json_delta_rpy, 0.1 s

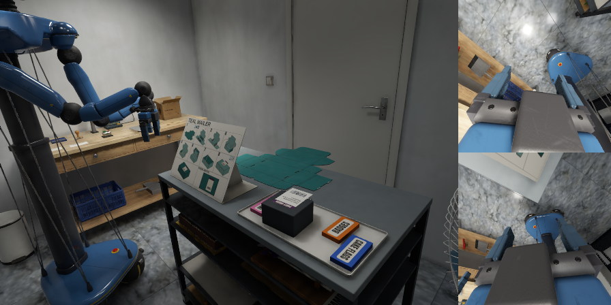R 570 66 197, 0 0 -100, 0 -100 0, 94. L 328 498 128, 0 0 -100, 0 -100 0, 94. Base. Camera 1246 -1020 500, -25 91 -33, 97 23 -9

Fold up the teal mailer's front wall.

{"base": {"forward": 0.2, "left": 25.7, "turn_left": -2.4}}
